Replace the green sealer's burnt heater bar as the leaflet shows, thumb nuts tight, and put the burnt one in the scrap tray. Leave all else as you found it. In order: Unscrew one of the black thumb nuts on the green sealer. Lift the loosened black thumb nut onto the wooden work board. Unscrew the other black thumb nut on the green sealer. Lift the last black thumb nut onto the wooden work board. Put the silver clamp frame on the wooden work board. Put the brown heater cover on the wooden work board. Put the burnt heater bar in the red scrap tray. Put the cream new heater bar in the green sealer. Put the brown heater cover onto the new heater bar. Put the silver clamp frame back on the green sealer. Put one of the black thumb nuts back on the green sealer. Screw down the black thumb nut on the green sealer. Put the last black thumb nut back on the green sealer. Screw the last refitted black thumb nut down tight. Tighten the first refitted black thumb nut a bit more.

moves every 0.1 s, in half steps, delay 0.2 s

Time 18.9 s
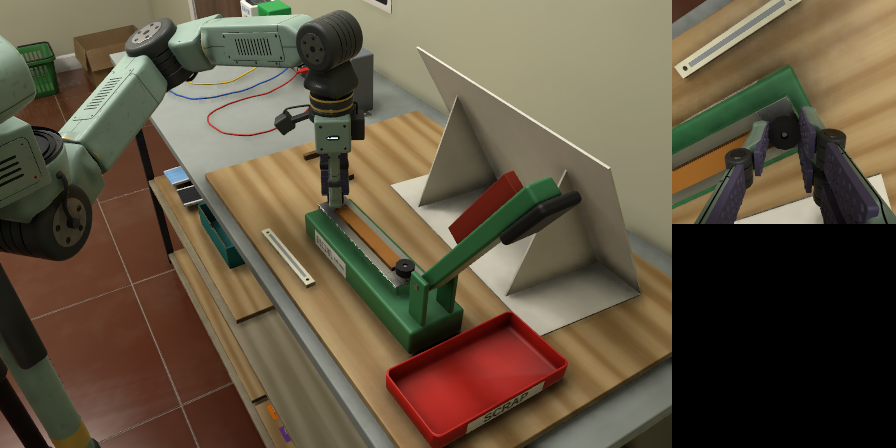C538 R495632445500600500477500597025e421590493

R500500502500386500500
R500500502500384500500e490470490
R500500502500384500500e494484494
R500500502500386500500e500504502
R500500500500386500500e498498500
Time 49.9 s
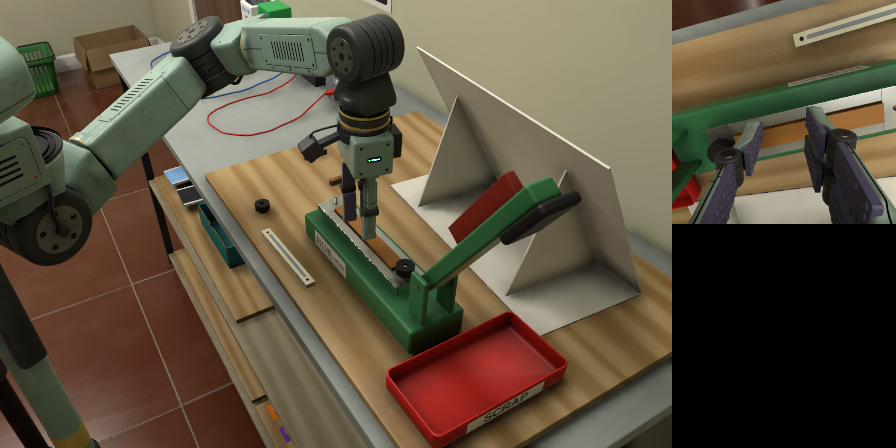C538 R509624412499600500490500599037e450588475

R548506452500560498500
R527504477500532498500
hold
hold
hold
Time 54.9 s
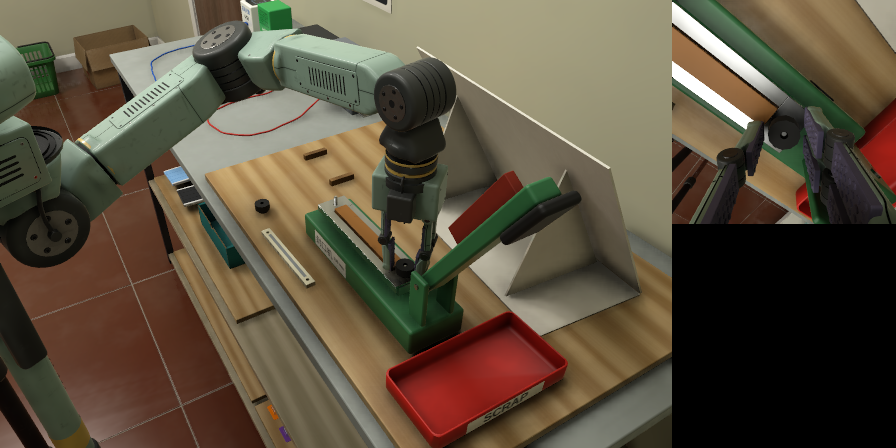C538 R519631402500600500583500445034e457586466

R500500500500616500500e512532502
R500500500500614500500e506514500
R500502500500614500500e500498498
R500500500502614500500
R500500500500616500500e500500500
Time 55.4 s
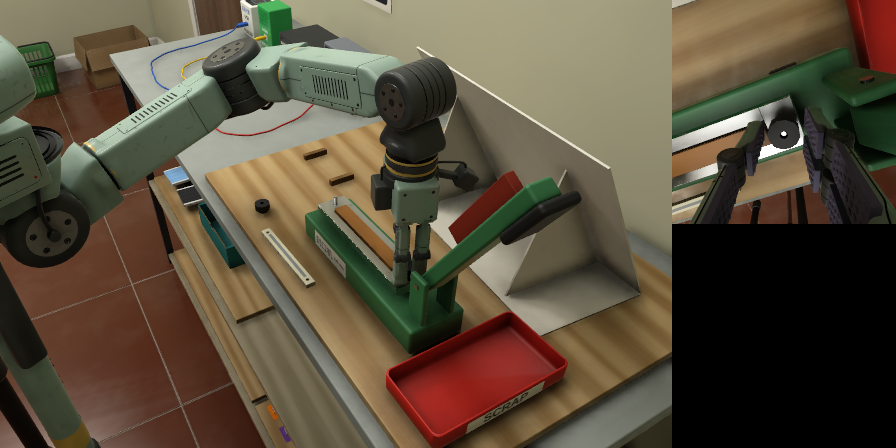C538 R519632402500600500496500400034e459591466

R500500500500614500500e498494500
R500500500500616500500
R500500498500616500500e504510500
R500500500500614500500e498494500
R500500502500614500500
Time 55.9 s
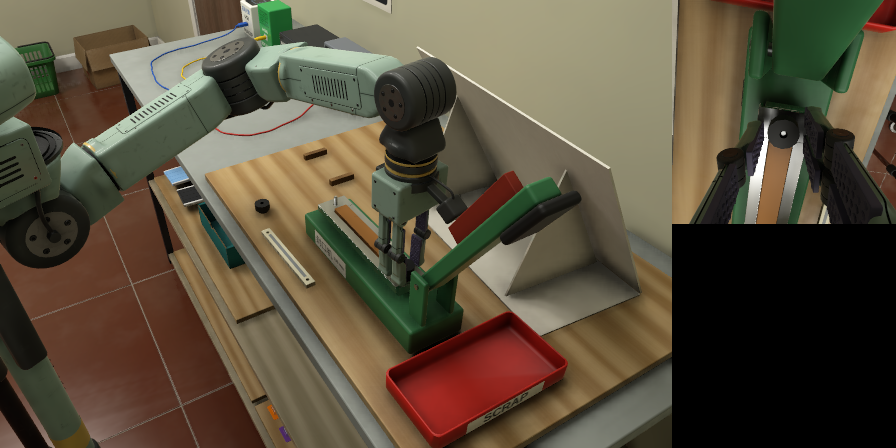C538 R519632402500600500411500455034e459592466

R500500500500612500500e502506500
R500502500500614500500e498496500
R500500500500614500500
R500498500500616500500e502504500
R500500500500614500500e498494500
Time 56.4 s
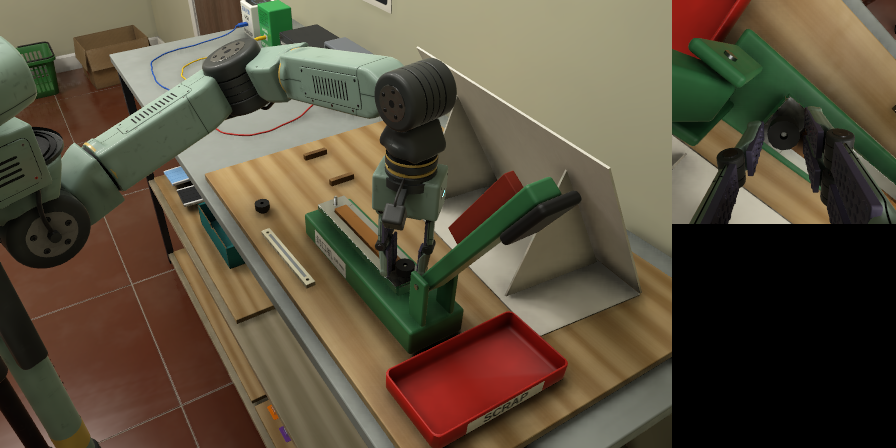C538 R519631402500600500416500554034e459592466

R500500500500614500500
R500500500500616500500e502504500
R500502500500612500487e500494498
R500500500500592500500
R500498500500568500500
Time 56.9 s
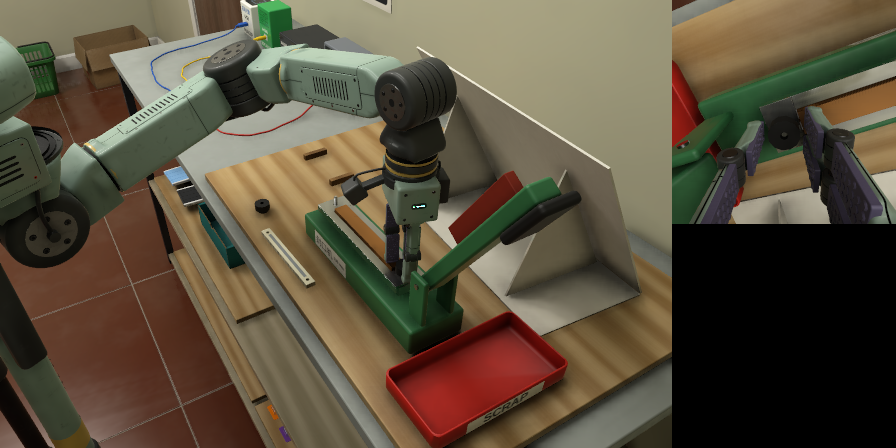C538 R519632402500600500502500600033e459591466

R500500500500536500500
hold
R500500500500502500500
hold
hold
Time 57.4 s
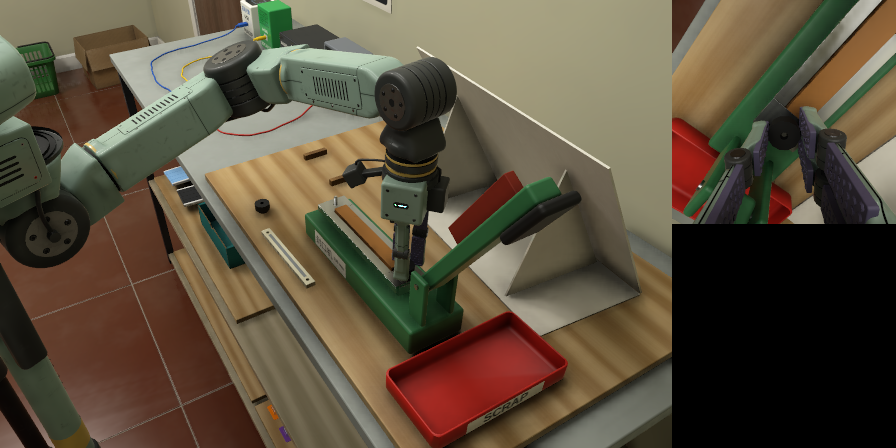C538 R519631402500600500534500594025e459592466

R500500500500454500500
R500500500500408500500e490472498
R500500500500386500500
R500500500500386500500
R500500500500384500500
R500500500500388500500
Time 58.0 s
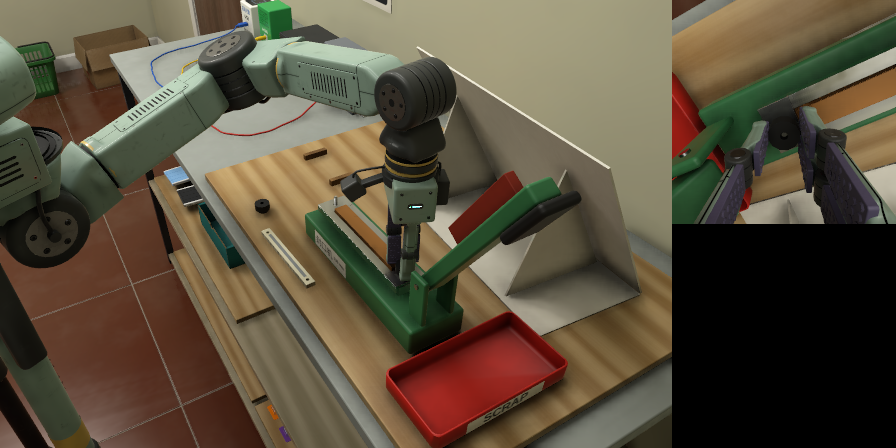C538 R519631402500600500471500596025e457587466

R500500500500388500500
R500500502500386500500e498492498
R500500502500386500500
R500500502500386500500e504508502
R500500502500384500500
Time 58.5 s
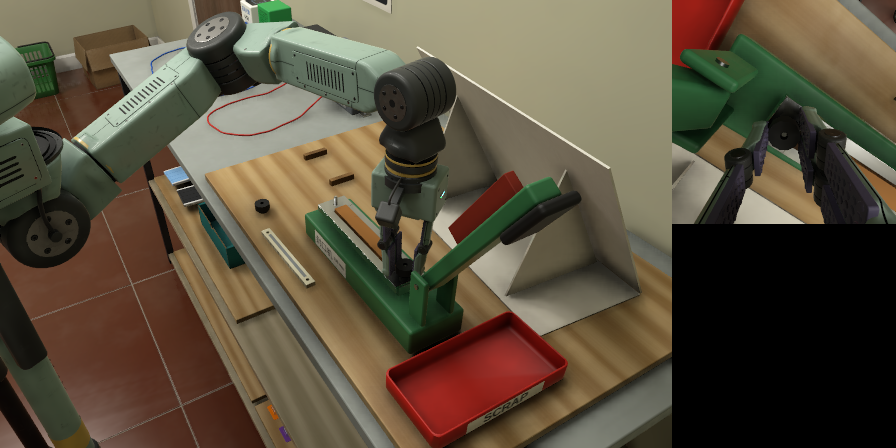C538 R519631402500600500403500524025e455582465

R500500502500386500500e498494498
R500500500500386500500e502504500
R498500500500388500500
R498500500500386500500e502504500
R498500500500384502500
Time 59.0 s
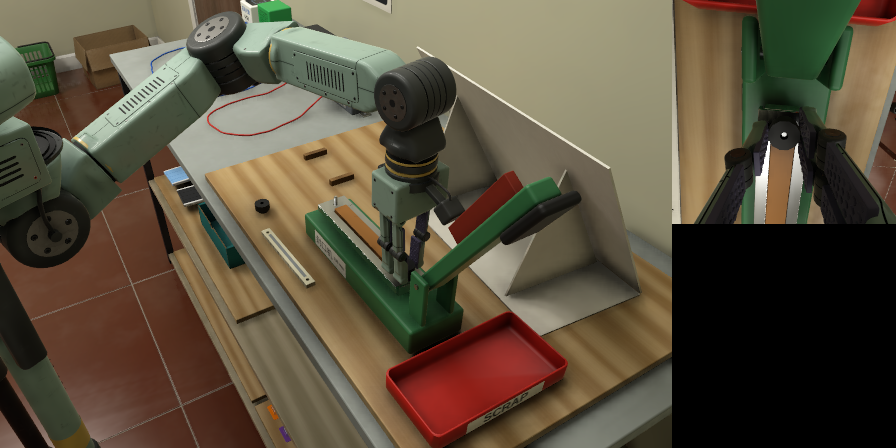C538 R519631402500600500431500428025e455581465

R498500500500388502500e502504500
R498500500500386500500e502506502
R498500500500386500500e500502502
R498500500500384500500e502506502
R498500500500386500500
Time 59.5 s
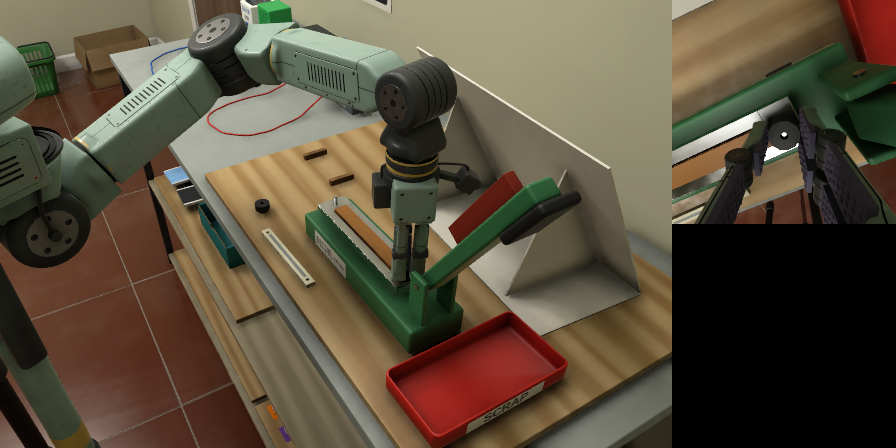C538 R519631402500600500528500404025e455582465

R498500500500384500500e502504500
R500500500500386500500
R500500500498386500500e500496498
R500500500498384500500e502506502
R500500500500396500510
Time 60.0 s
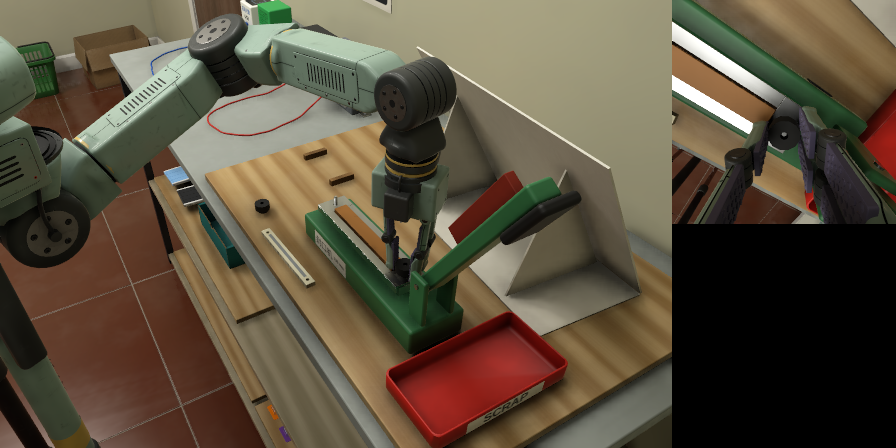C538 R519631402500600500597500475025e455581465

R500500500500454500509
R500500500500522500500
R500502500500574500500
R500500500500600500500e512532506
R500500498500612500500
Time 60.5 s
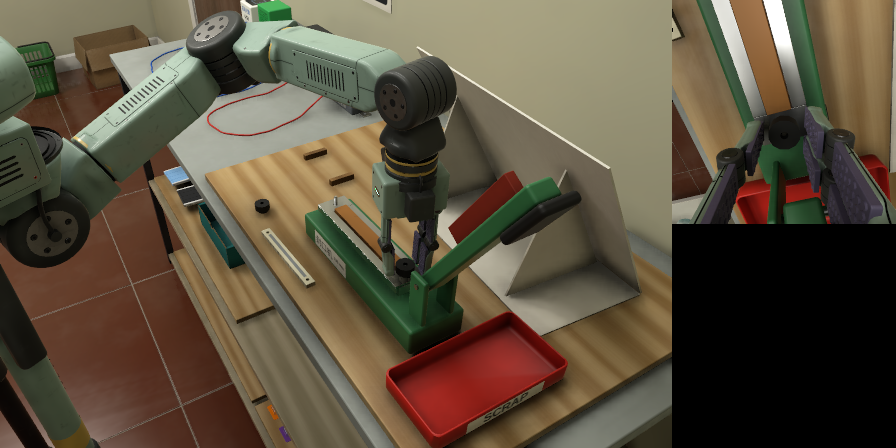C538 R519631402500600500599500513035e456583465

R500500500500614500500
R500500500500614500500
R500500500500614500500
R500502500500616500500
R500500500500614500500e502500498
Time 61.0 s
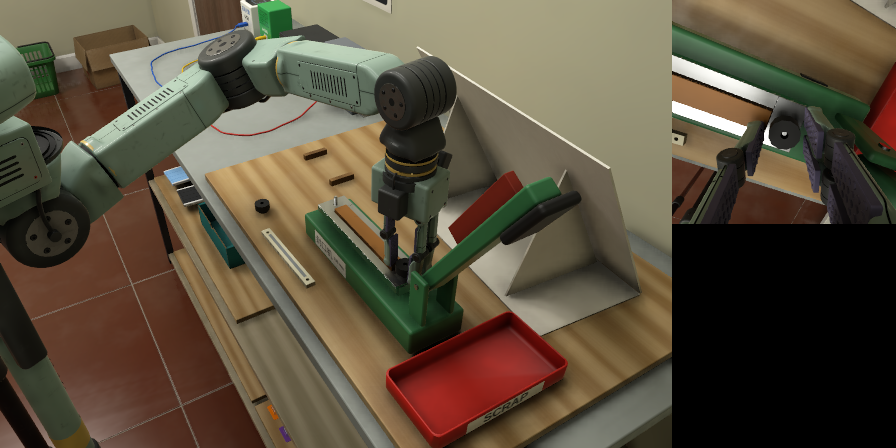C538 R519631402500600500562500422035e459590466

R500500500500616500500
R500500500500614500500e502504500
R500502498500614500500e498496500
R500500500500614498500
R500498500500614500500e500502500
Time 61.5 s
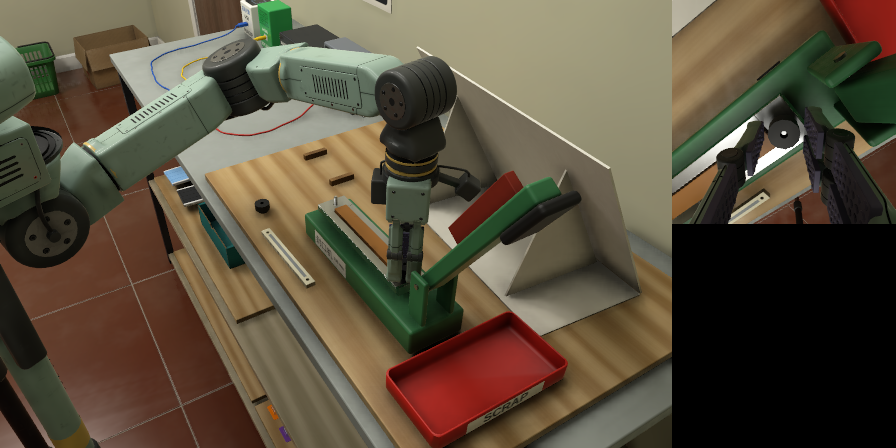C538 R519631402500600500464500407035e459591466

R500500500500614500500e498494500
R500500500500614500500
R500500500500616500500e502506500
R500500500500614500500e496492500
R500500500500616500500
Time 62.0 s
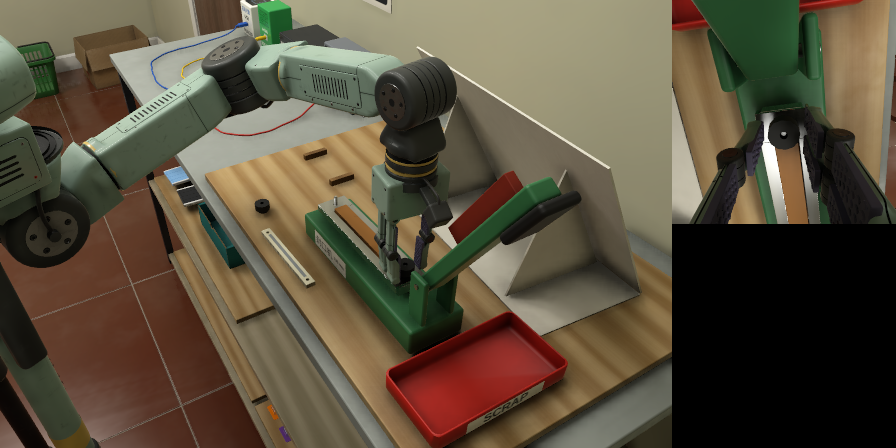C538 R519631402500600500401500483035e459592466

R500498500500614500500e502506500
R500502500500614500500e498496500
R500500500500616500500
R500500500500614500500e502504500
R500502500500614500500e498494500
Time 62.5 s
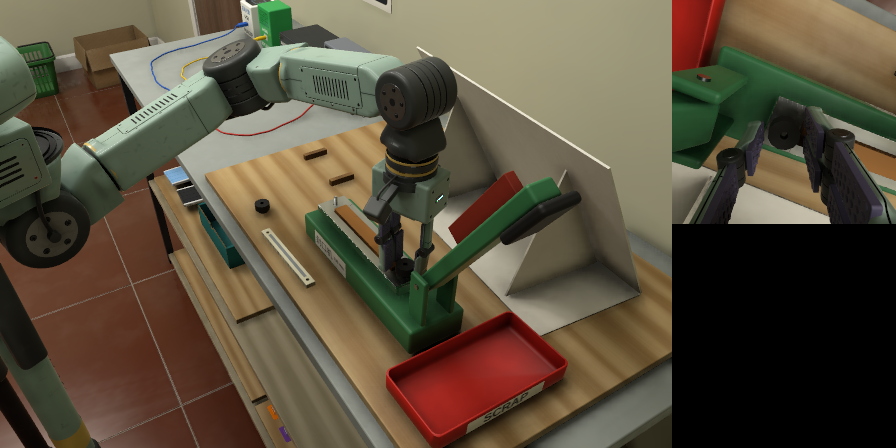C538 R519631402500600500436500577035e459591466

R500500502500612500487
R500498500500592500500
R500500498500566500500
R500500500500536500500
R500500500500512500500
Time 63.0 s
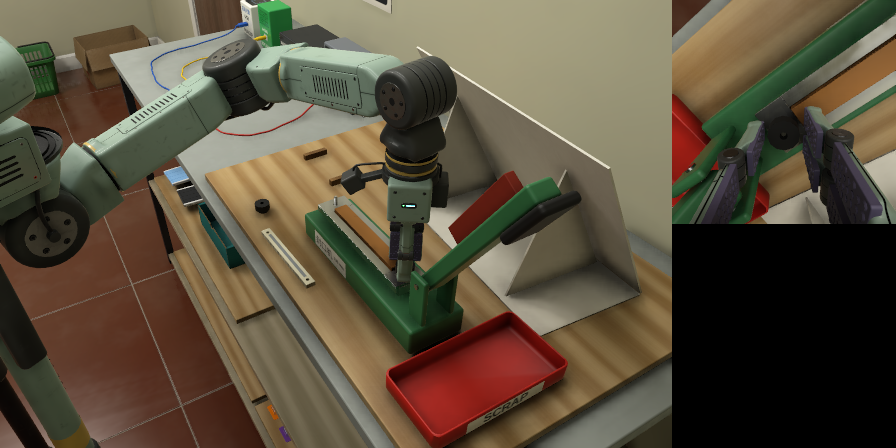C538 R519631402500600500524500597028e460593466

hold
R500500500500500500500
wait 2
R500500500500454500500
R500500500500408500500
R500500500500384500500
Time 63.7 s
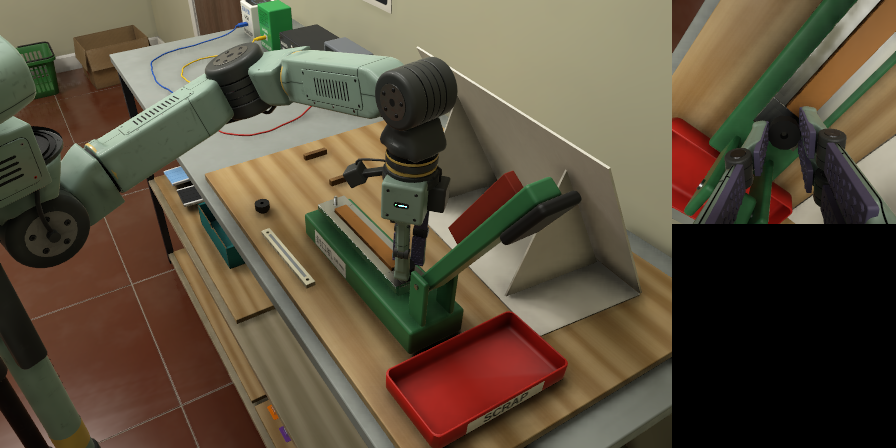C538 R519631402500600500531500595025e460593466

R500500500500386500500
R500500500500388500500
R500500500500384500500
R500500500500384500500e486464494
R500500500500386500500
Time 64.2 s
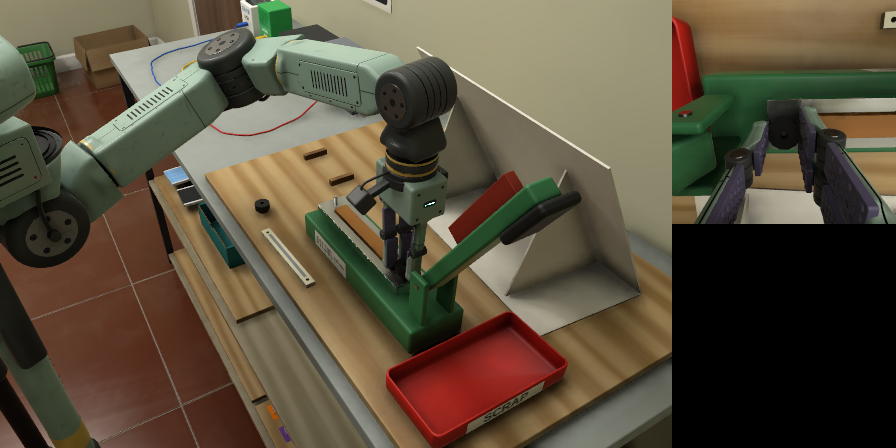C538 R519631402500600500435500576025e457586466

R500500500500386500500e496494500
R500500500500386500500
R500500500500388500500e502506502
R500500500500388500500e500502502
R500500500500386500500e502506502
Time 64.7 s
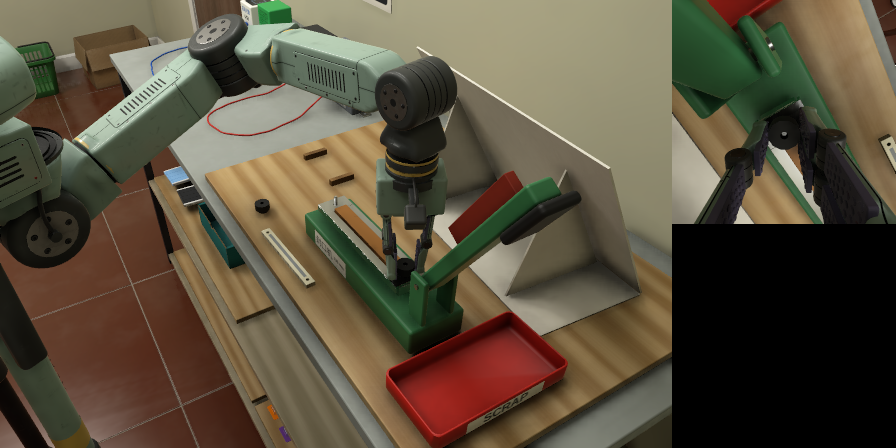C538 R519631402500600500402500482025e456582465

R500500500500384500500e500502502
R500500500500382500500
R500500500500384500500e500500500
R500500500500384500500
R500500500500386500500e502504500
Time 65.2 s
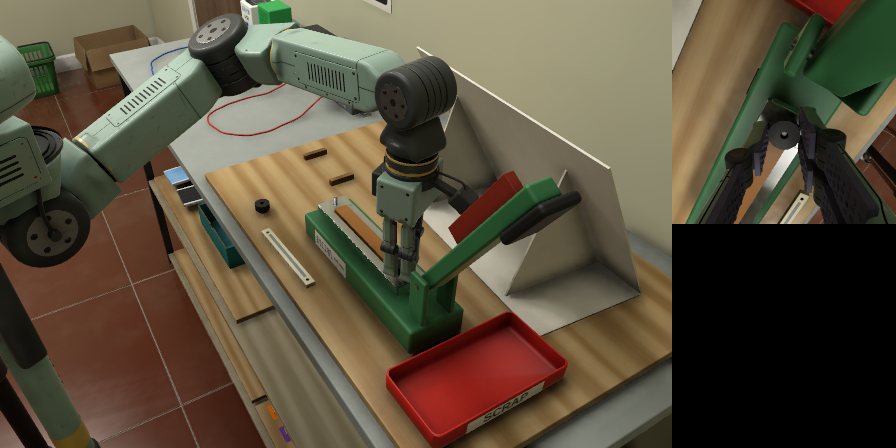C538 R519631402500600500466500406025e455582465

R500500500500384500500e500504502
R500500500500384500500e500500500
R500500500500384500500e500502500
R500500500500384500500
R500500500500386500500e502506502
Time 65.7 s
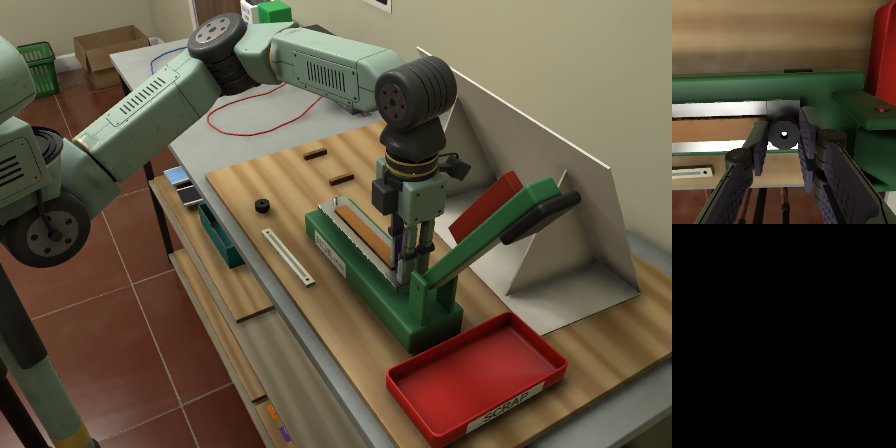C538 R519631402500600500564500423025e455582465

R500500500500388500500e502504502
R500500500500384500500
R500500500500398500510
R500500500500454500509
R500500500500522500500
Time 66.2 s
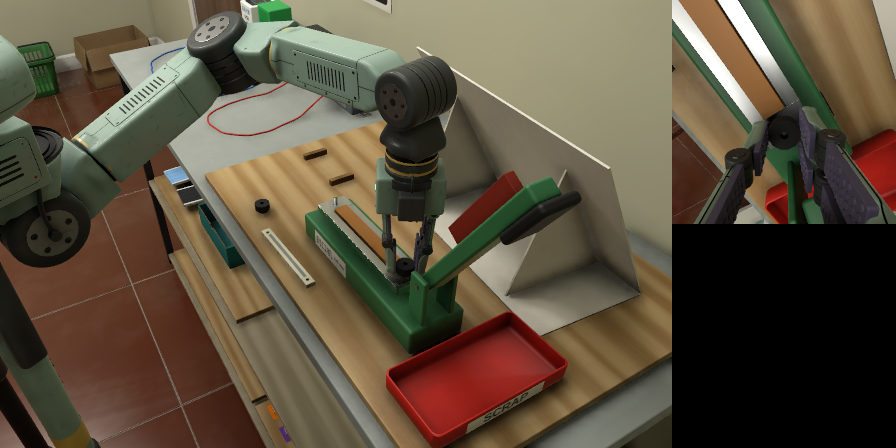C538 R519631402500600500599500516025e454579464

R500500500500574500500
R500500500500602500500e512534508
R500500500500614500500
R500500500500614500500
R500500500500614500500
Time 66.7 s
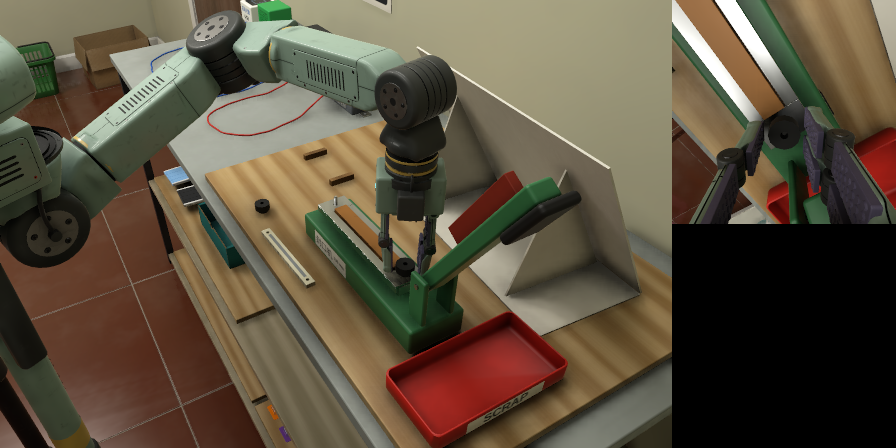C538 R519631402500600500596500473034e456584465

R500500500500614500500
R500502500500616500500
R500500500500612500500
R500500500500614498500e504508500
R500500500500616498500
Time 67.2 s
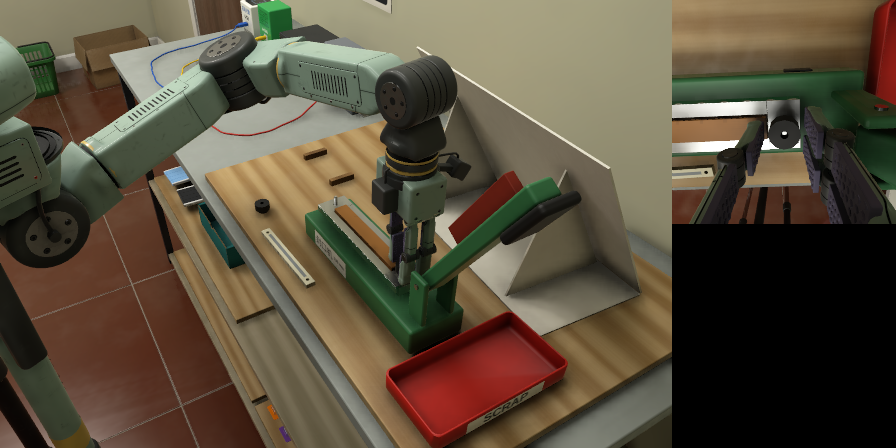C538 R519631402499600500526500403034e459591466

R500500500500614500500e504508500
R500500500500614500500e498492498
R500500500500616500500
R500500500500616500500
R500500498500616500500e498494500
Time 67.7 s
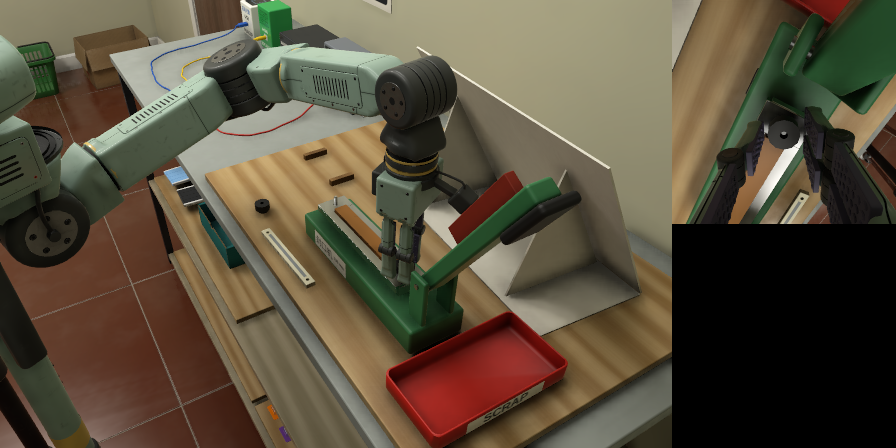C538 R519631402500600500430500428034e459591466

R500500500500614500500
R500498502500614500500
R500502500500616500500e498496500
R502502500500614498500
R500498500500614500500e500502500
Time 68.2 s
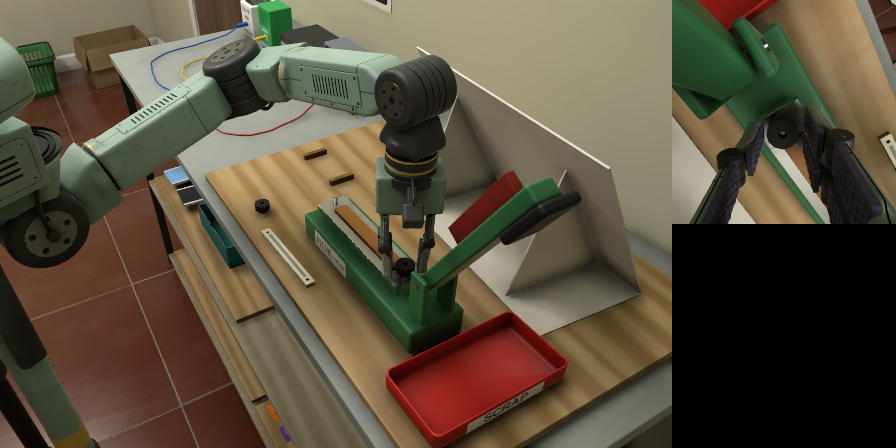C538 R519631402500600500403500525034e459592466

R500500500500614500500e500494498
R500500500500614500500e498492500
R498500500500616500500
R500502500500610500487e498496500
R500502500500592500500
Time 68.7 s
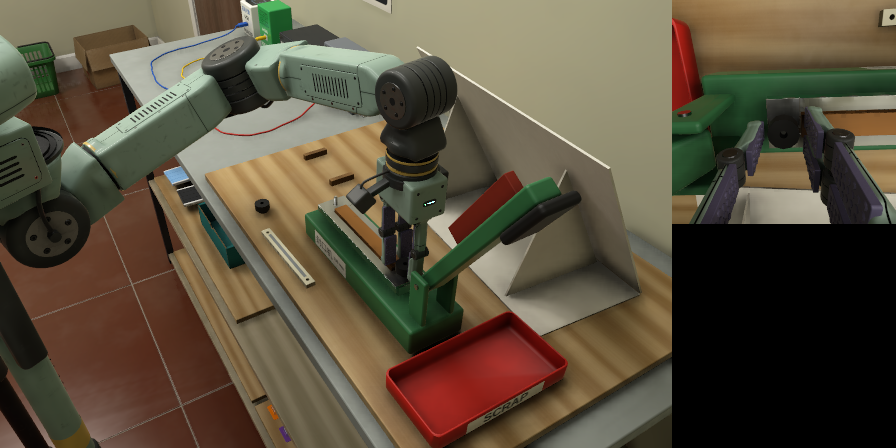C538 R519631402500600500473500596034e459592466

R500498500500566500500
R500498500500536500500
hold
hold
hold
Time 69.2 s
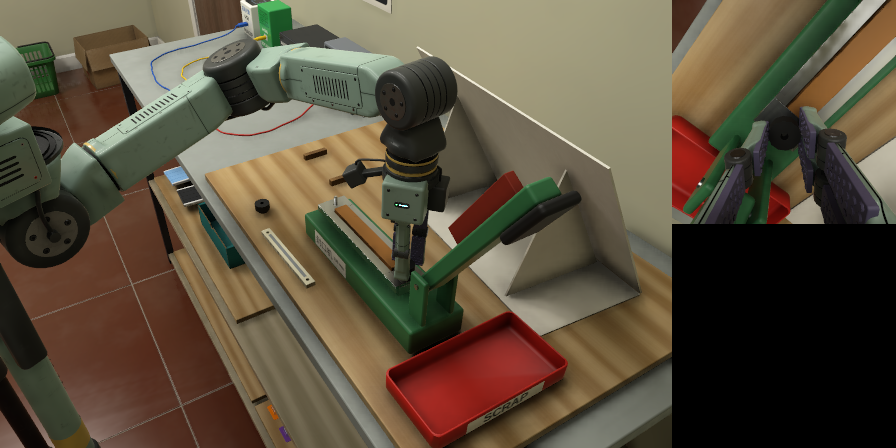C538 R519631402500600500534500594025e459592466

hold
R500498500500454500500e494482498
R500498500500408500500
R500498500500386500500
R500498502500386500500
R500498502500386500500
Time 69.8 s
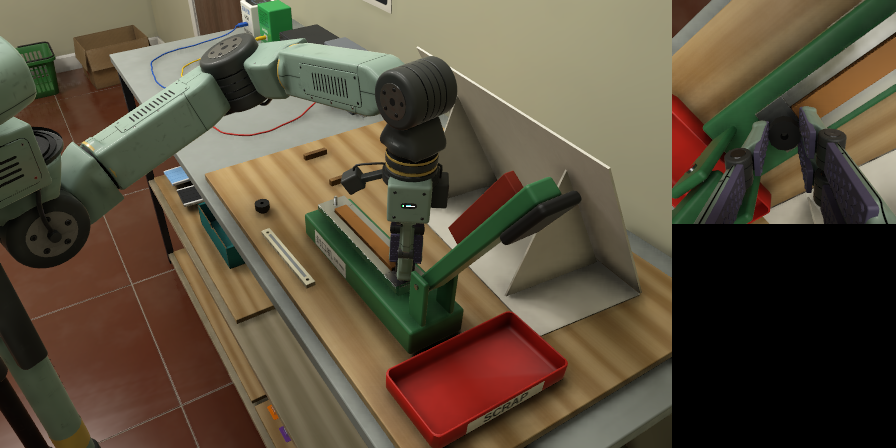C538 R519631402500600500492500600025e458588466

R500498502500384500500
R500498500502384500500e494480496
R500498500500384500500e498492498
R500498502500386500500e498494498
R500498502500384500500e502504500
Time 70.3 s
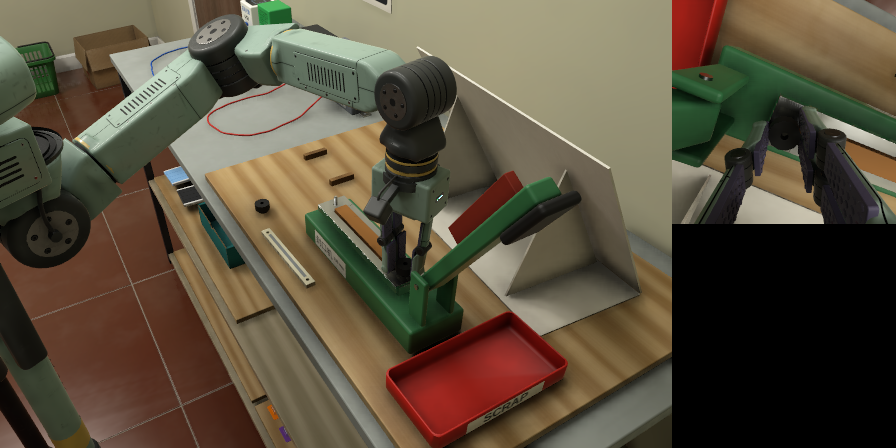C538 R519631402500600500410500544025e456582465

R498498500500384500500
R498498500500388500500e502502500
R498498500500386500500
R498498500500386502500e502504500
R498498500500384500500e502506500
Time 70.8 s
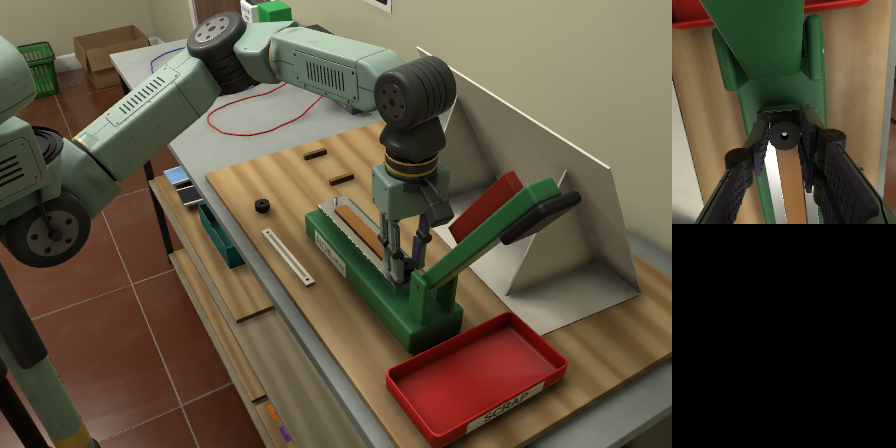C538 R519631402500600500417500444025e455582465

R498498500500388500500e500500500
R498498500500384500500e502502500
R498498500500386500500
R500498500498388500500e500498498
R500498500500386500500e500502500
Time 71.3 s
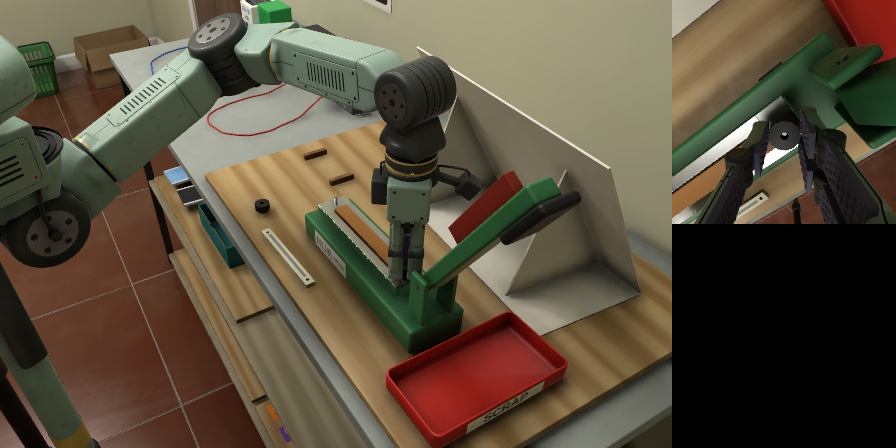C538 R519631402500600500508500400025e455582465

R500498500500384500500e500498498
R500498500500386500500e502502500
R500498500500386500500
R500498500500386500500e500504502
R500498500500386500500e500502500
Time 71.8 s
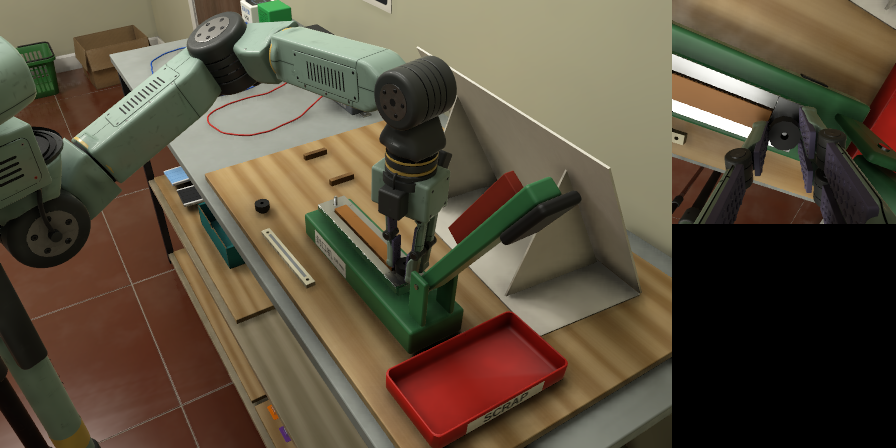C538 R519631402500600500590500456025e455581465

R500498500500396500510
R500498500500456500509
R500500500500520500500
R500502500500574500500
R500502500500602500500
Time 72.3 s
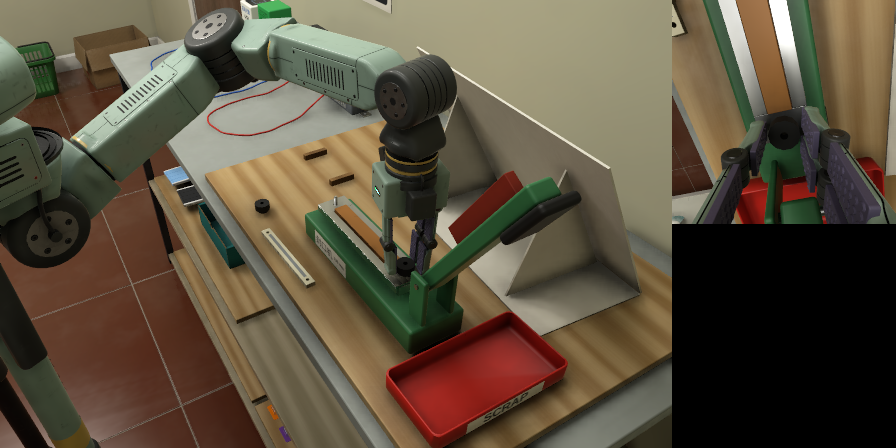C538 R519631402500600500597500525035e455581465

R500500498500614500500e514536506
R500500500500616500500
R500500500500614500500
R500500500500612500500
R500502500500616500500
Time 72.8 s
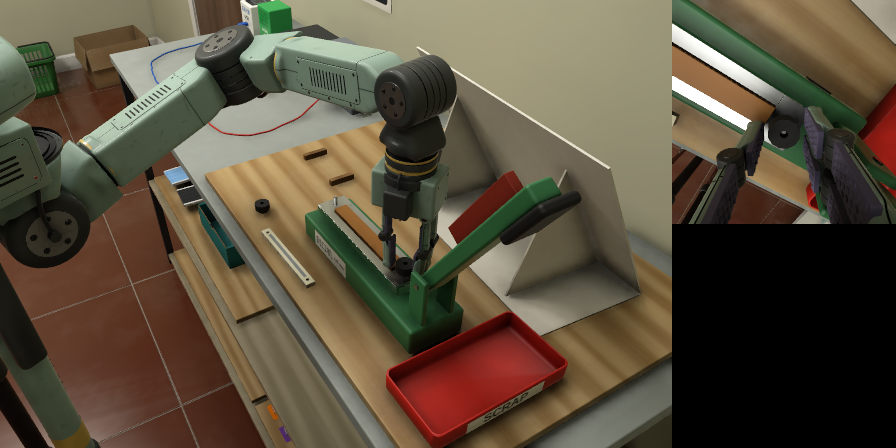C538 R519631402500600500578500437034e458588466

R500500500500616500500e502504500
R500500500500614500500
R500500500500614500500
R500502500500616500500e498494500
R500500500500614500500
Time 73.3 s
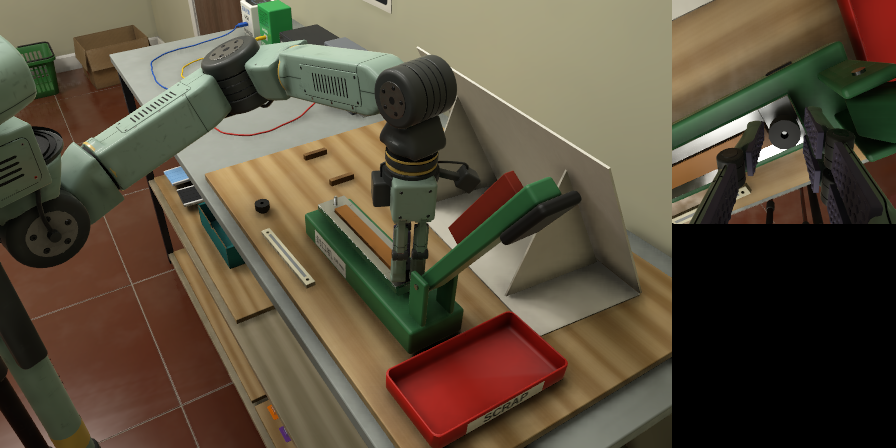C538 R519631402500600500484500401034e459592466

R500498500500616498500
R500500498500612500500e498496500
R500500500500614500500
R500498500500616500500e500502500
R500502500500614500500e496492500
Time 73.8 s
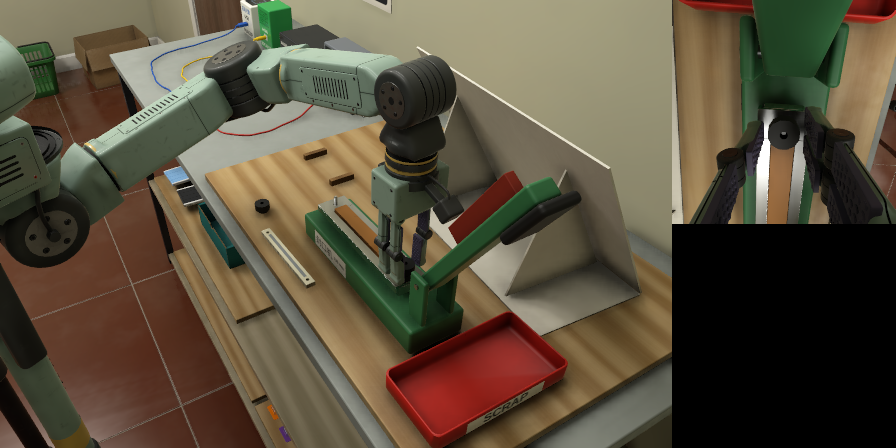C538 R519631402500600500407500464034e459591466

R502500500500614500500
R500498500500614500500
R500500500500616500500e500500500
R500502500500614500500e496490500
R500500500500614500500
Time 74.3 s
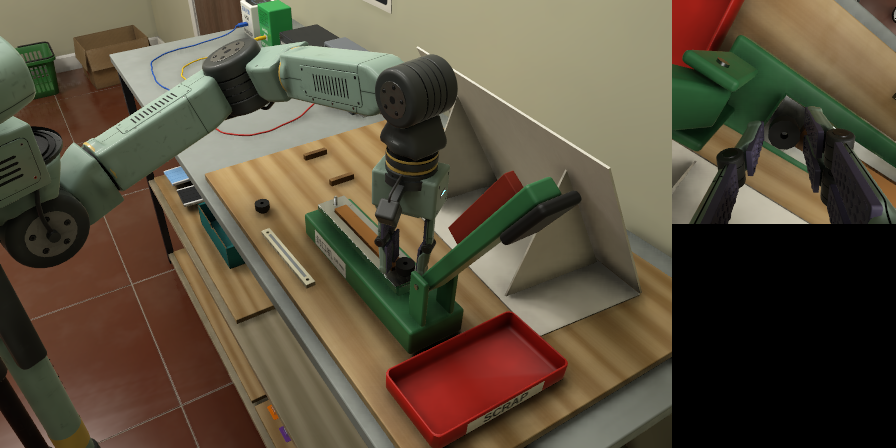C538 R519631402500600500422500562034e459592466

R500500500500612500500e498496500
R500500500500612500487
R498498500500594500500
R500500500500568500500
R502502502500536500500
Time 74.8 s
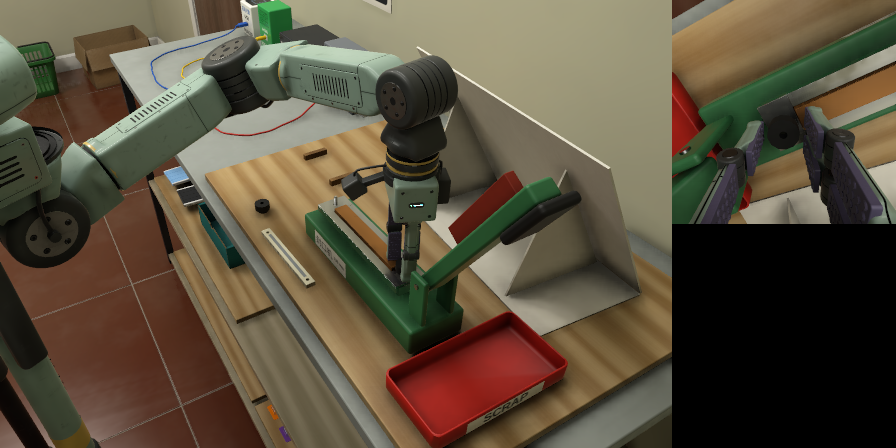C538 R519631402500600500512500599032e459592466

hold
hold
hold
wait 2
R502500500500452500500e492480500
R502500500500406500500
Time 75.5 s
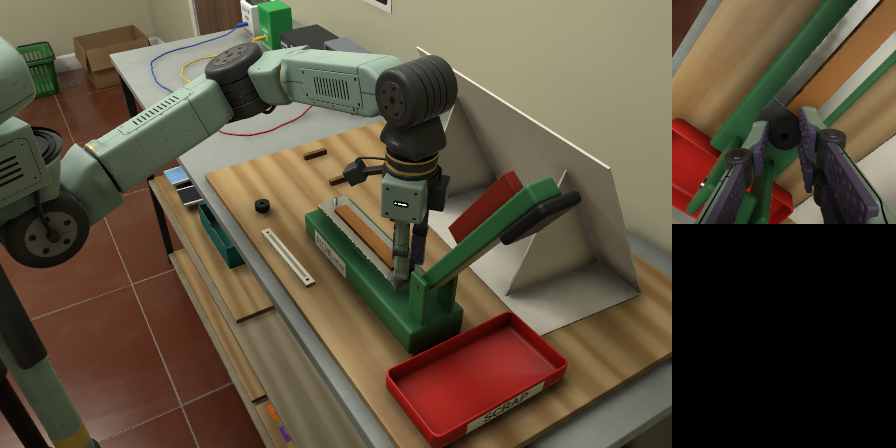C538 R519631402500600500534500594025e460593466

R502500500500386498500
R500500502500386500500
R500500502500382500500
R500500502500384500500
R500500502500382500500
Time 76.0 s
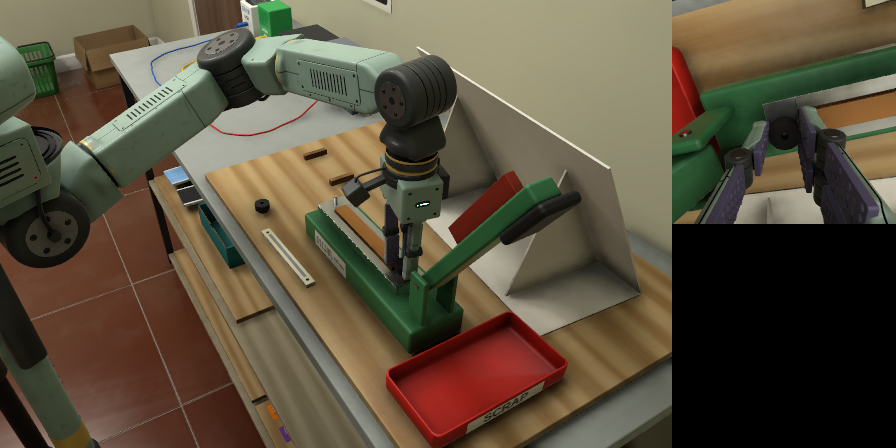C538 R519631402500600500453500588025e457586466

R500500502502386500500e496486496
R500500502502382500500e498496500
R500500502500384500500e498496500
R498500502500384500500e500502502
R498500502500384500500
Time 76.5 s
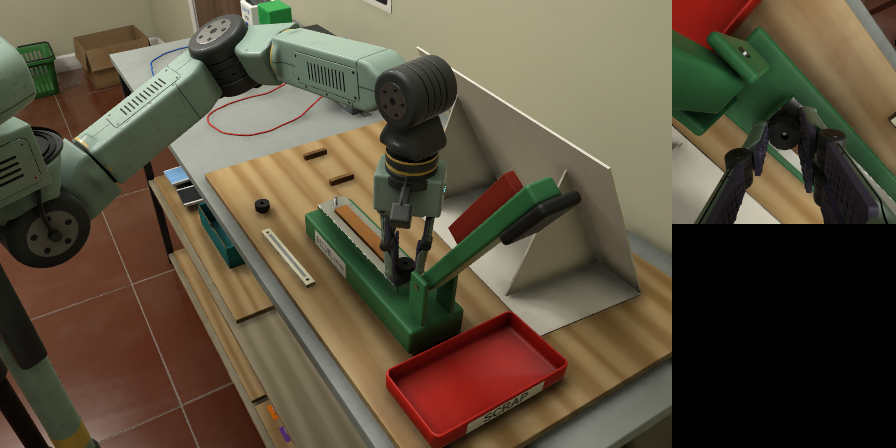C538 R519631402500600500400500504025e456582465

R498500502500384500500e502504500
R498500500500384500500
R498500500500384502500e502504500
R498500500500386502500e502504500
R498500500500388500500
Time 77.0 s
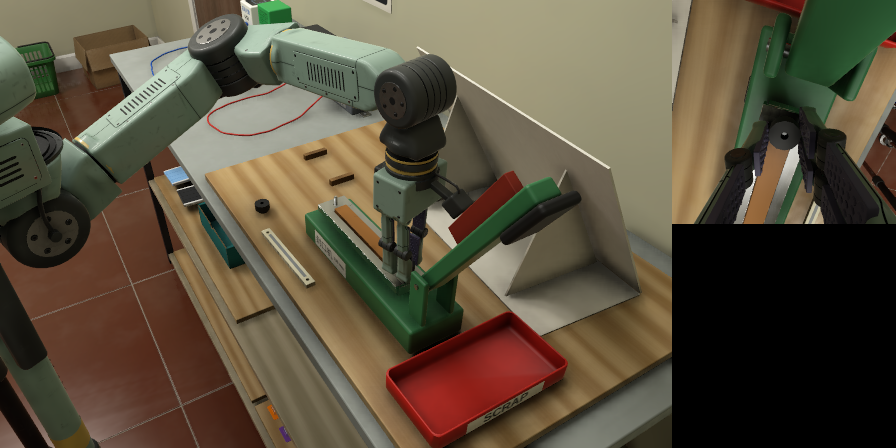C538 R520631402501600500448500415025e455582465

R498500500500386500500e500500500
R498500500500386500500
R498500500500386500500e502504500
R498500498500386500500e502506502
R500498498498384500500e502502500
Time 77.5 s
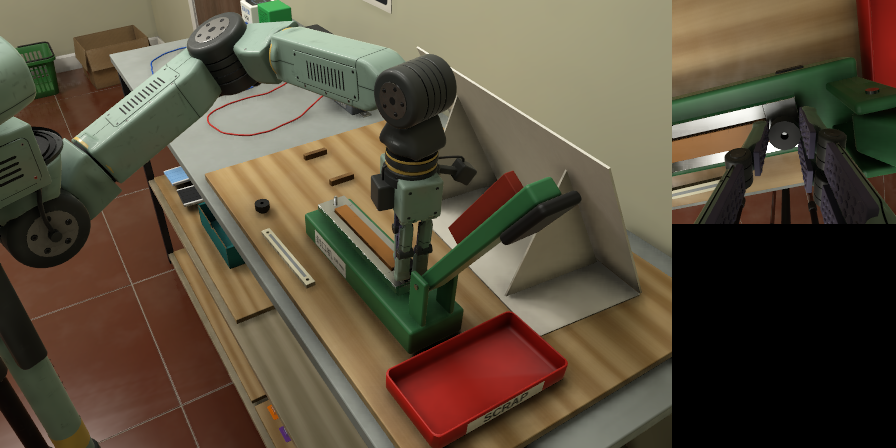C538 R519631402500600500546500411025e455581465

R500498498498386500500e502502500
R500498498498386500500
R500498500500386500500e492480494
R500496500500394500500e494484496
R500498500500432500500
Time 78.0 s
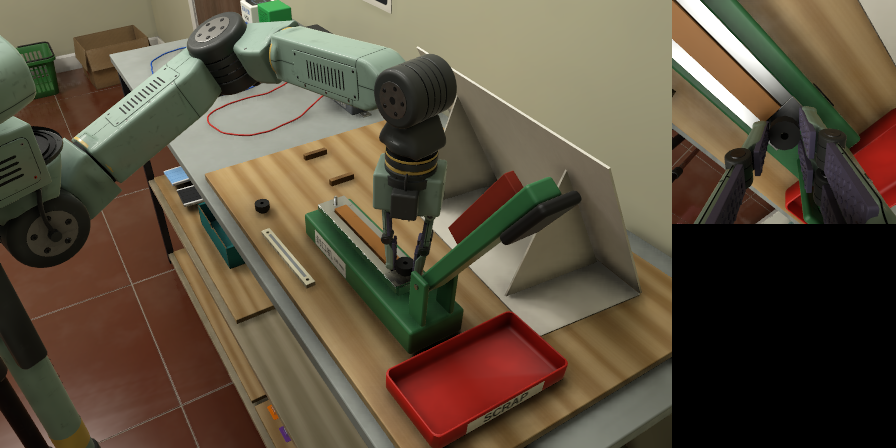C538 R519630402500600500600500496025e455579464

hold
R500500500500496500500
hold
R500498500
R500488500
R498476500500504500500
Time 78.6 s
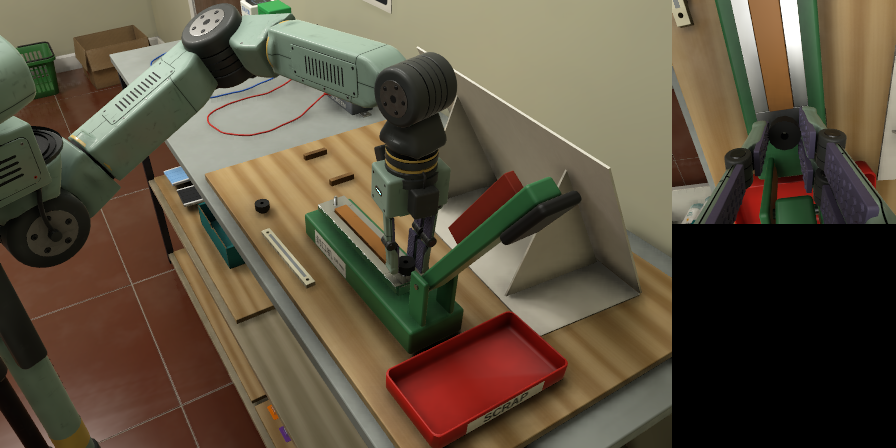C538 R519630402500600500593500536025e454578464

R492470496500520500500
R480470495500540500500
R462476489500562498500e492508514
R447488482500576498500e491518522
R443510476500584500500e499526520
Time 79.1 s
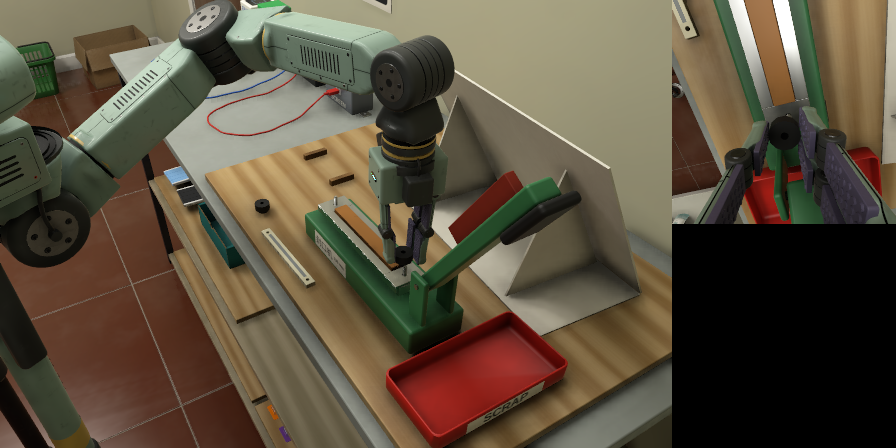C538 R516624401501600500599499517025e453577465

R447528472500584502500e507534516
R455546467500586504500e516544509
R461558467500588504500e522552505
R473568473500586502500
R483570483500578500500
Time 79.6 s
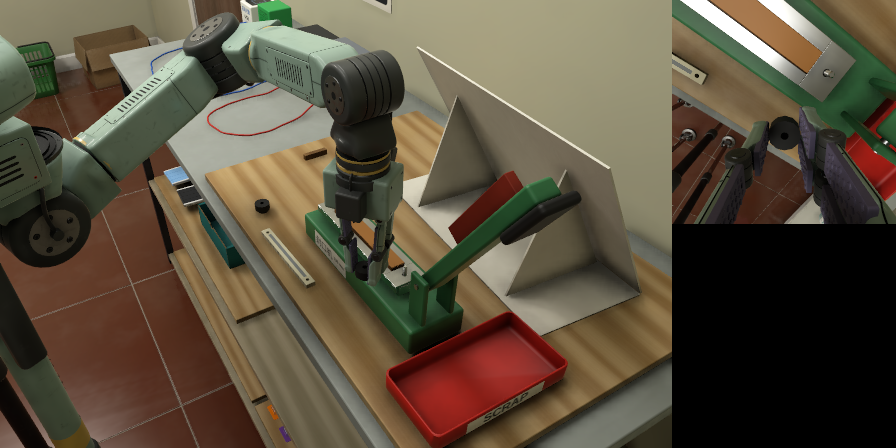C538 R503630394500600499582500443025e455587469

R494564492500568500500
R498556498500560500500
R500542500500538500500
R500524500500514498500
hold
